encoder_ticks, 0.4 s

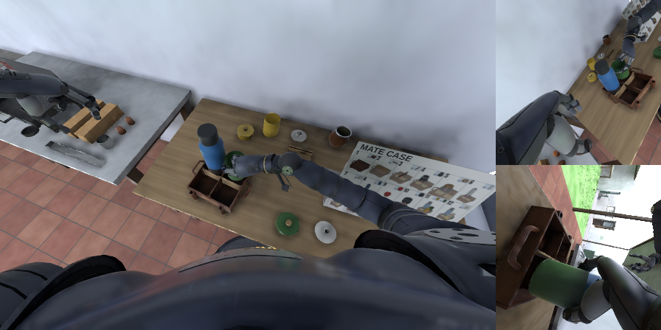R joints 20 36 -52 116 57 -35 -90, 448 10 159, 75 38 -54, -45 89 0, 76, tips 16 4 125, 24 95 126, 6 94 125, -10 42 56, -22 42 51. L joints 113 87 -99 104 115 -72 -33, 455 389 400, 0 -1 -100, -64 77 -1, 56, tips 15 -11 125, 24 -82 125, 6 -82 125, -10 -40 66, -21 -40 59. Torso joints 747. Base. Head -5 60. Camera 117 -5 704, 50 -4 -87, -9 -100 0
2274,2456,1456,3363,2693,1653,1025,76,16,4,125,24,95,126,6,94,125,-10,42,56,-22,42,51,3337,3035,919,3231,3357,1231,1670,56,15,-11,125,24,-82,125,6,-82,125,-10,-40,66,-21,-40,59,747,0,0,2048,1992,2731

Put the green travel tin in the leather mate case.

2258,2459,1438,3340,2694,1713,973,61,16,29,123,23,81,127,6,80,124,-10,42,56,-21,42,51,3337,3035,919,3232,3357,1231,1670,56,16,-11,125,24,-82,125,6,-82,125,-10,-40,66,-21,-40,59,747,0,0,2048,1992,2731
